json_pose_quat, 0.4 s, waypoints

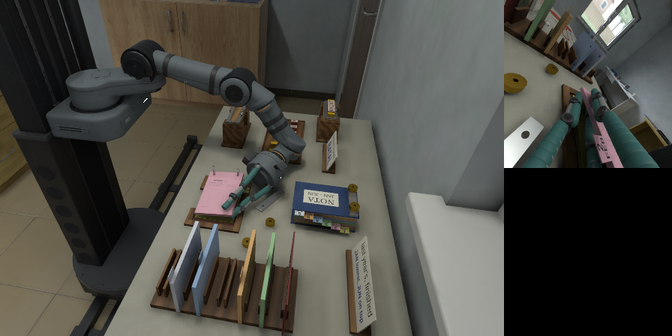R 511 -232 32, -47 -87 -15, -11 -11 99, 21. Base. Camera 664 -827 655, -12 77 -62, 99 17 2
{"arm": {"position": [0.511, -0.232, 0.032], "rotation": [0.636, 0.731, -0.201, -0.147], "gripper": 0.021}, "base": [0.000, 0.000, 0.000]}

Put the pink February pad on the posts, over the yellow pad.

{"arm": {"position": [0.536, -0.232, 0.033], "rotation": [0.629, 0.746, -0.179, -0.128]}}
